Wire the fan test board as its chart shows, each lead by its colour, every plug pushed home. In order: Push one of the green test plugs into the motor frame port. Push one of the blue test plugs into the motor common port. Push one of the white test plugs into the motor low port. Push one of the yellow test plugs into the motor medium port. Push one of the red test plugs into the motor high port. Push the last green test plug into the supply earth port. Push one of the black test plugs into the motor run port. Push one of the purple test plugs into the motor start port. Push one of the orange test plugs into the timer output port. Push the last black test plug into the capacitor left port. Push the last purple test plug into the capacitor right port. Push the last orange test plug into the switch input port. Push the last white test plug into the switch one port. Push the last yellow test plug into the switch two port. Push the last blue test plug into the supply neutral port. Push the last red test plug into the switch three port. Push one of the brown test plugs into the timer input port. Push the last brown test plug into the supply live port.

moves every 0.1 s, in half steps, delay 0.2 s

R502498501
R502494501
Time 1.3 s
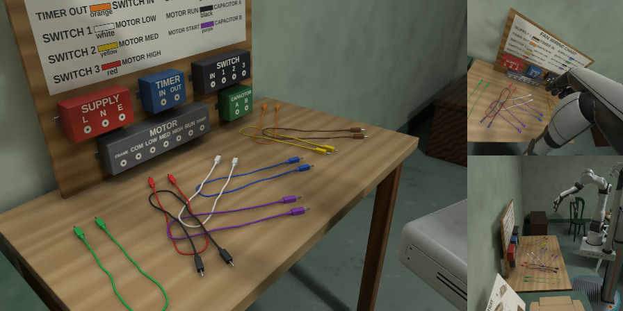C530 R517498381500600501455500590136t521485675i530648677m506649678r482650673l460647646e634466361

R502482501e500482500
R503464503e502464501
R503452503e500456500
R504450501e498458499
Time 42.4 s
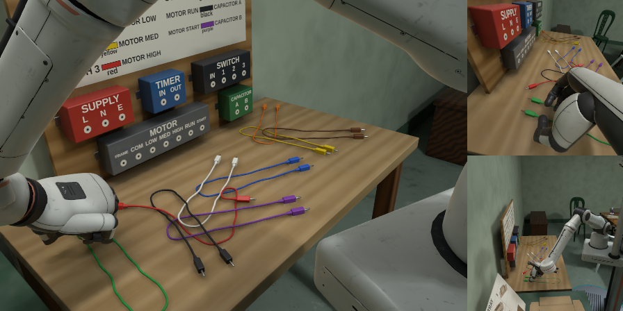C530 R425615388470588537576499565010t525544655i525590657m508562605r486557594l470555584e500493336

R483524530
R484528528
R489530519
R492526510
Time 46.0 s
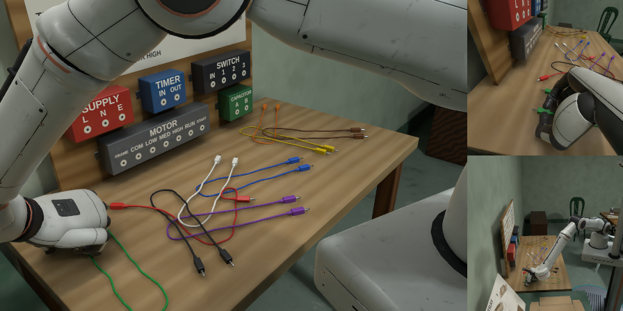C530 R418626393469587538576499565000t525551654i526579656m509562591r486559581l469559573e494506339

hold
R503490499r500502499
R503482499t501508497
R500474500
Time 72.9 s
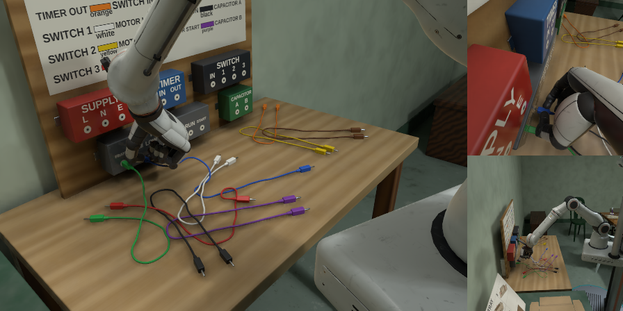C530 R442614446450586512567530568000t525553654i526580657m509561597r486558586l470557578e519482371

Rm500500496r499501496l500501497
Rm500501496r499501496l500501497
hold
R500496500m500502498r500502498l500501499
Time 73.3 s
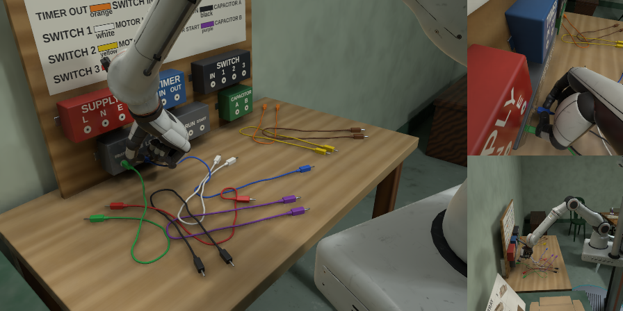C530 R442614446450586512567530568000t525553654i526580657m509562591r486559581l469559573e519482371

R497496501
R495496502
R493496502
R493496502
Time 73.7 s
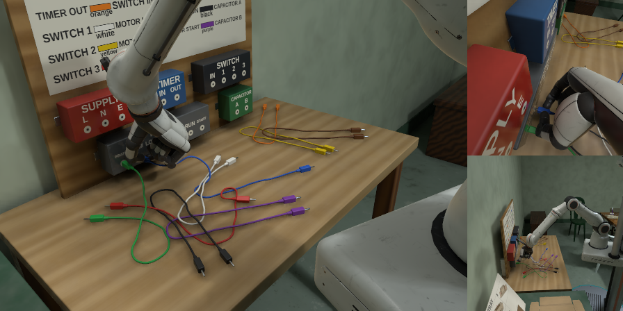C530 R441614447450586512567530568000t525553654i526580657m509564589r486560580l469560572e519482371

R490494503
R490494503
R489494502499498502500
R488494504
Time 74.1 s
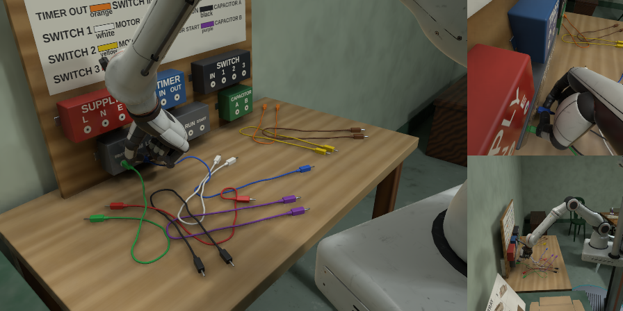C530 R441614447450586512567530568000t524553653i526581657m509564589r486560580l469560572e519483371

R487494506
R487494506
R487494506
R490494505
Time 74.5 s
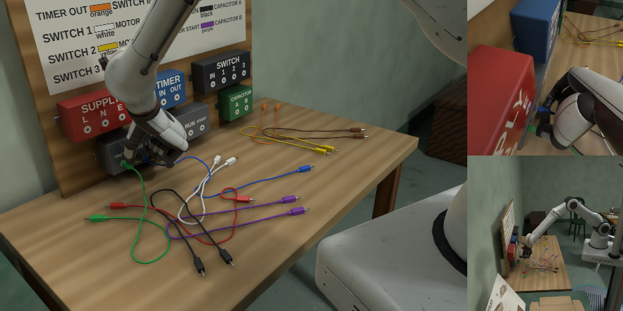C530 R440614447450586511567530568000t524553653i526581657m509564589r486560580l469560572e518484372

R488494504
hold
hold
R494494504t504519491
R501496504t503512494i503485491m500499503r500499502l501499502
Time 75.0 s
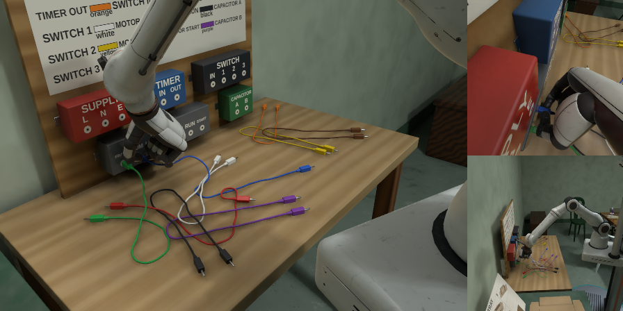C530 R440614448450586511567530568000t524554653i526581657m509564589r486560580l469560572e518484372

R501496504t502500499i501498497m500498510r500499505l501498504
Rt501492501i499507499m500499510r500499509l501497510
R499496504t501491502i499509500m500500507r500498506
Rt500492502i499509501m500500503r500499503l500499505
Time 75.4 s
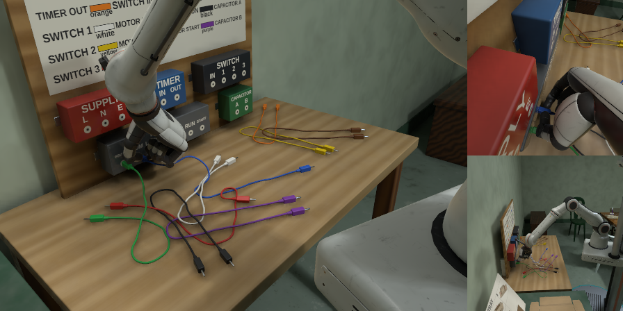C530 R439614448449585512566530568000t524551653i526583656m509562598r486559585l470557578e518484372

Rt500497501i500503501m500500503r500500503l500500502
R505496498m500500503r500500503l500500502
R508492496m500500504r500500503
R510484495i500499500r500500502l501499501
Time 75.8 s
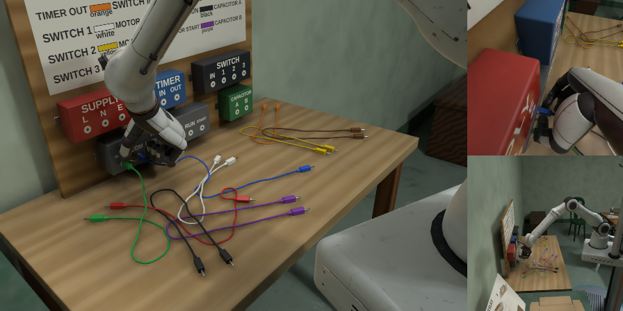C530 R440614448449585511566530569011t525544655i525590657m509562603r486558591l469556584e519484372

R518476489r500499502
R525472483
R530474481
R527478482
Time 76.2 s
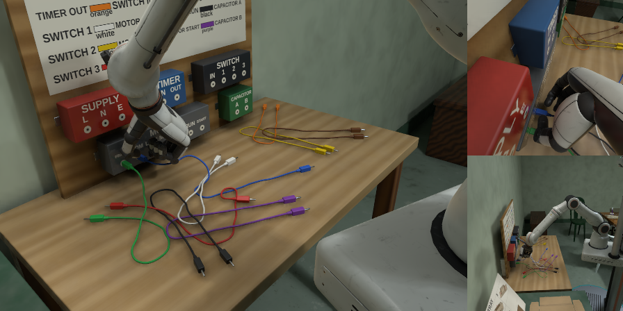C530 R443610446449585511566530569010t525544655i525589657m509562605r486557593l470555585e522479370

R517488489
R506496494
hold
hold
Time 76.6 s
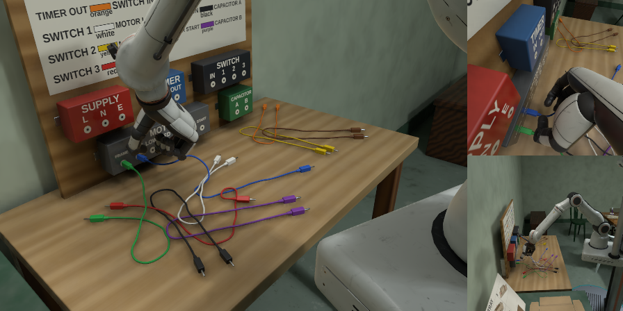C530 R446608444449585511566530569010t525544655i525589657m509562605r486557593l470555585e524475368

R516492503501506496500
R529490508504514495500
R538494513504520493500
R545504516506524489500
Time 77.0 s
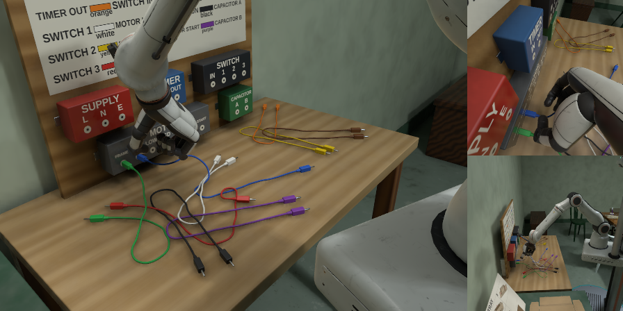C530 R449607445452586515570528565010t525544655i525589657m509562605r486557593l470555585e524475368

R553508518508528488500
R557510520509530486500
R561508519509532486500
R561506519509532486500
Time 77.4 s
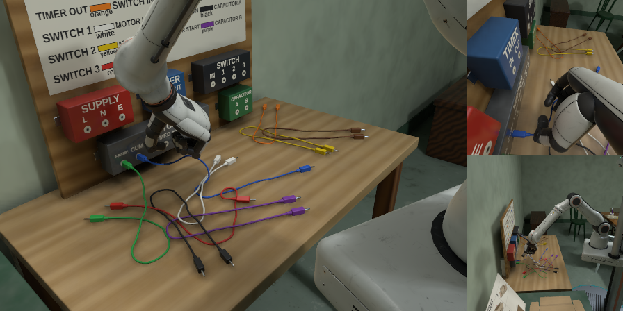C530 R460608450463588528584519551010t525544655i525589657m509562605r486557593l470555585e523477369

R561504519509532486500
R560508516509530486500
R554514514510528489500
R547520510508524490500
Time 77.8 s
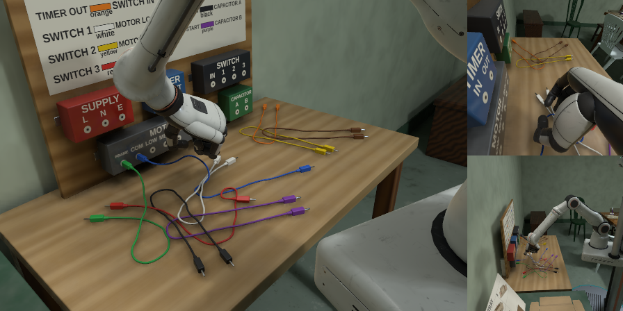C530 R474610455479589541595508531010t525544655i525589657m509562605r486557593l470555585e520482372

R537522509507520492500
R527520507504516493500
R516514503
R506504500
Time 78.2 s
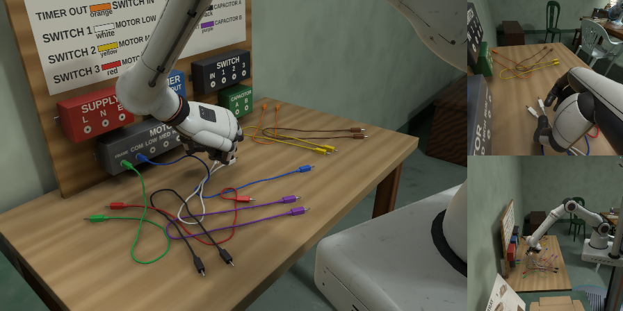C530 R483615457492588547599501516010t525544655i525589657m509562605r486557593l470555585e517488375

hold
hold
R502506513
R501514528
R501524534
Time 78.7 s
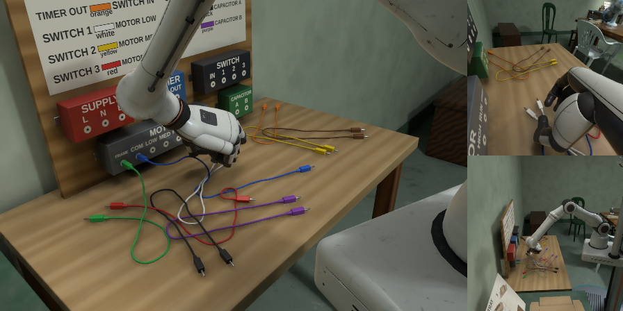C530 R483615458492588547599500516010t525544655i525589657m509562605r486557593l470555585e517489376

R502530532
R502530524502500501500
R500526513
R496516505
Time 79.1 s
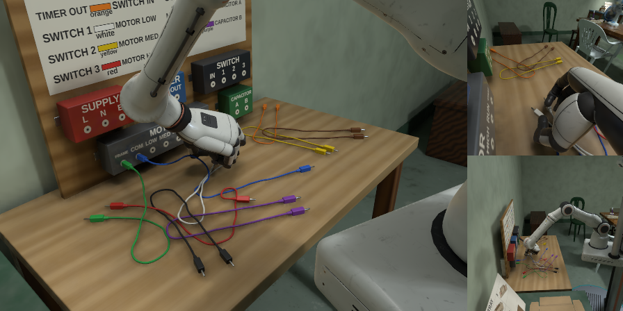C530 R483622465493588547599500515010t525544655i525589657m509562605r486557593l470555585e515497381

R495506502
R494500500
R492498497
R491498497
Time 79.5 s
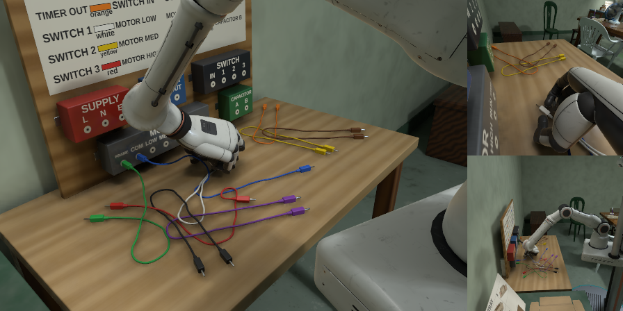C530 R481624466492587548599500515010t525544655i525589657m509562605r486557593l470555585e514499382

R491498497
R491498497
R492500497
R496506499
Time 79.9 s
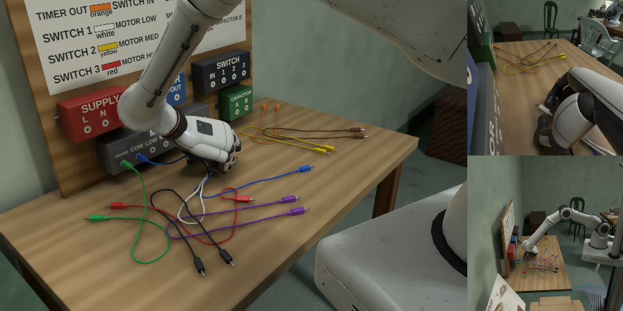C530 R479624466492587548599500516010t525544655i525589657m509562605r486557593l470555585e513500381

R500510500
R502508501
R503510499i499500500
hold
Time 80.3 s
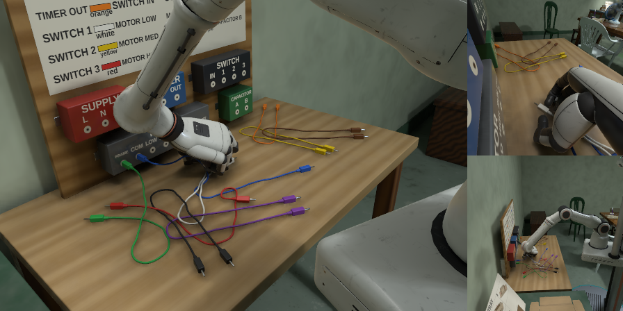C530 R478625466493587548599500516010t525544655i525589657m509562605r486557593l470555585e512502381

hold
hold
hold
R504500499t499500500
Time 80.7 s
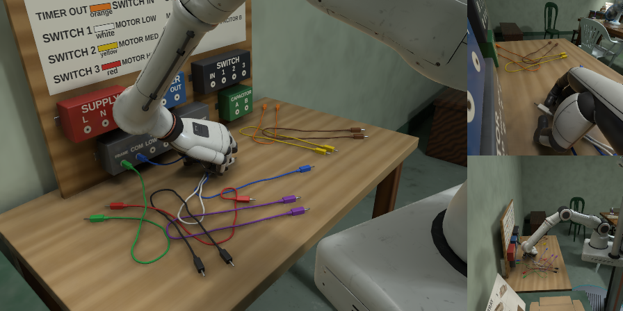C530 R478626466493588548599499516010t525544655i525589656m509562605r486557593l470555585e512503381

Rt499502500i500497500
R503500503t499505500i500495500
R502500507i501495500
Ri501495500
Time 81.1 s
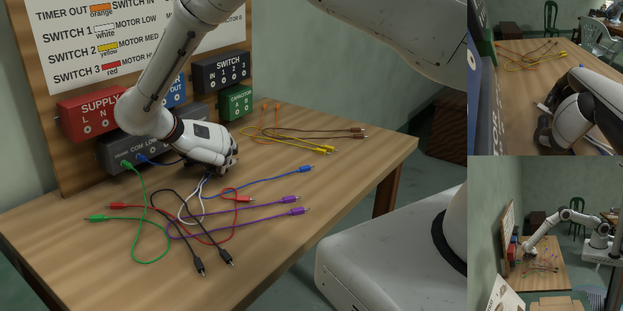C530 R478626466492587548599500516007t525546655i525586657m509562605r486557593l470555585e512503381

Rt500502500i501495500
Rt500502500i500495500
Rt500499500i500499500
Rt500507497i501492496m500500498r500500498l500501498
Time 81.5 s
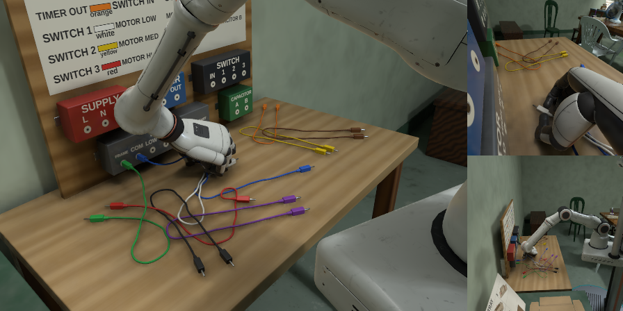C530 R478626467492587548599500516001t525549654i526581657m509562605r486557593l470555585e512503382

R504500499t502516493i503485491m500500495r500500496l501500496
Rt502518492i503483490r500500496l501501496
Rt502514494i503486493m500500495r500500496l501501496
Rm500500496r500500496l501501496
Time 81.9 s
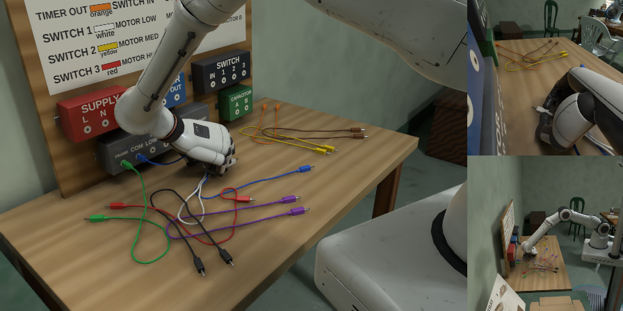C530 R478627467492587548599500516000t524551653i526579656m509562602r486557590l470556582e513503382

Rt502510496i502490495m500500496r500501496
Rm500500496r500501496l500501497
Rm500500496r499501496l500501497
Rm500500496r499501496l500501497
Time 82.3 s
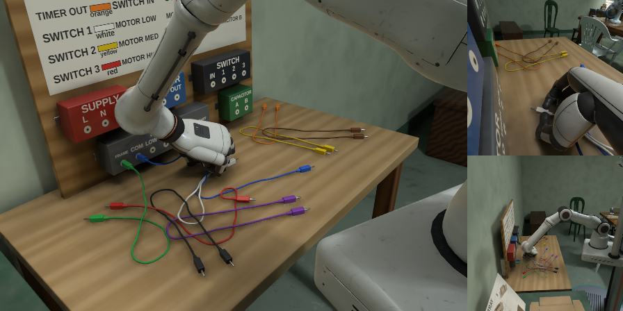C530 R478627467492587548599500516000t524551654i526579657m509562596r486558585l470557577e513503382

Rm500501496l500501497
Rr500502498
Rm500502498r500502498l500501498
hold
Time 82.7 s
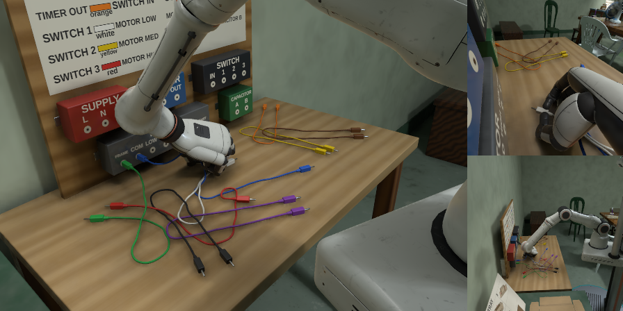C530 R478627467492587548599500516000t524551654i526579657m510563590r486559581l469559573e513503382

Rm500501499r499502499
R503492499
R503482499
R502472501
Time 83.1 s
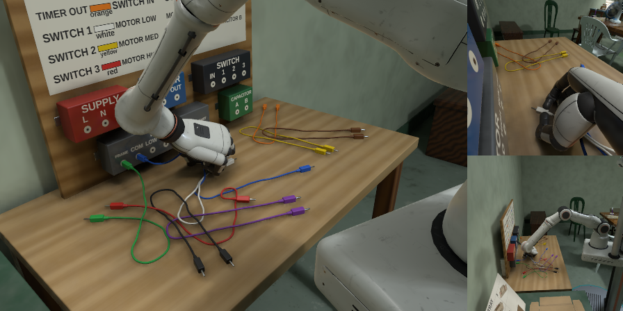C530 R478626467492587548599500516000t524551654i526579657m510564589r485561579l469559572e513503382

R503468499
R508462494499496502500
R516458484499490504500
R516456472497484508500i502489495
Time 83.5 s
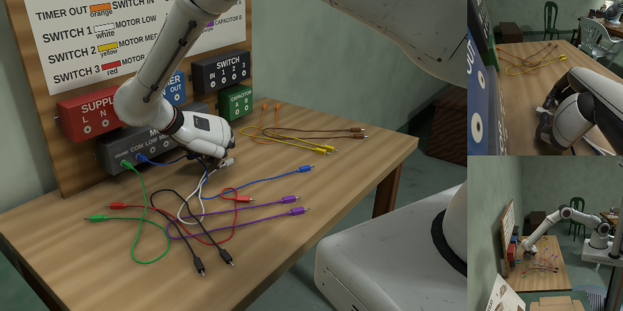C530 R478620466491587548599501517000t524551654i526579657m510564589r485561579l469559572e515497380

R511458457497478509500t502513495i502487493
R499466449496472511500t502515494i503485492
R488476449496470511500t503517492i504483490
R475482462495470513500t504519491i504481489
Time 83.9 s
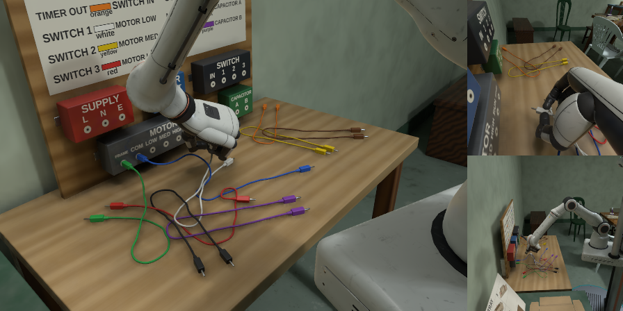C530 R479612457477587543594508533000t524551654i526579657m510564589r485561579l469559572e522481373

R463484472497468516500t504521490i505480487
R457484483497468516500
R453484490497470516500
R454482493497470516500
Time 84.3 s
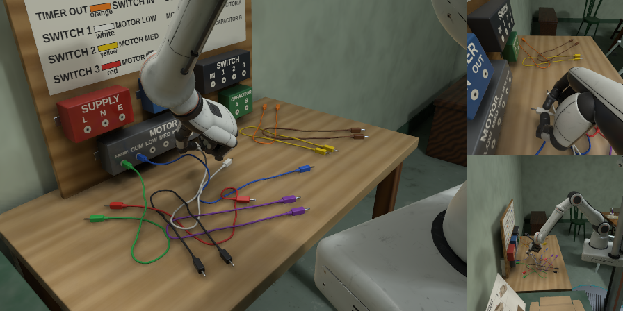C530 R470609450459585533582518554000t523552654i526579657m510564589r485561579l469559572e527473368

R456480491497470516500
R460478493499472515500
R467486497498478512500
R475510506499488508500
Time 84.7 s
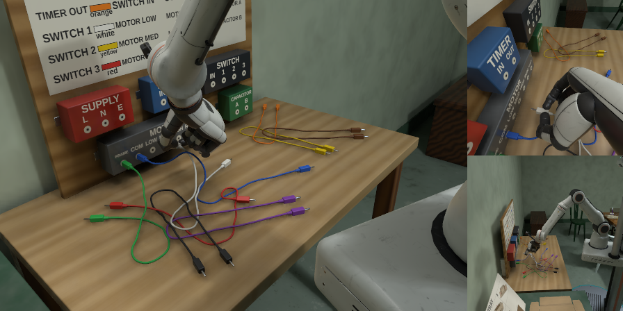C530 R458605447443580519564528571000t523552654i526579657m510564589r485561579l469559572e531469367

R480534514
R487544514
R492534512
R496522507
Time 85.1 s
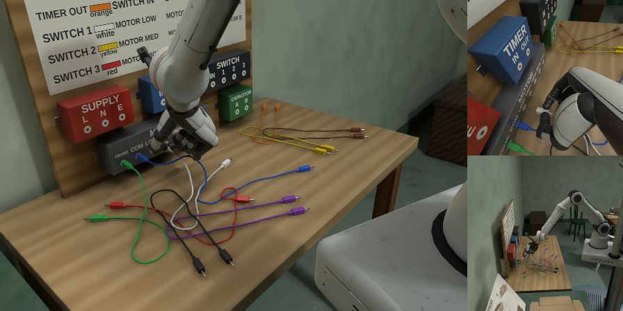C530 R454611449441579517561530573000t523552654i526579657m510564589r485561579l469559572e528474371

R498514506
Rt504520490i504480488
R502500501t503515493i503484491m500500499r500501499l500501499
Rt502511496i502488494m500501498r500501498
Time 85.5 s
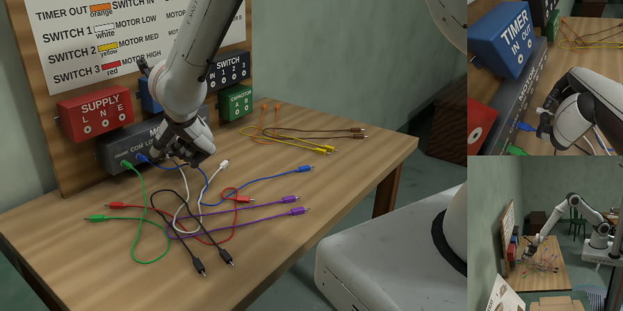C530 R453615450441579517561530573000t523552654i526579657m510564589r485561579l469559572e526477373

Rt502510496i502489494m500500499
Rr500500499
R499498502499502497500t503510496r500500501l501499501
R498496506495502496500
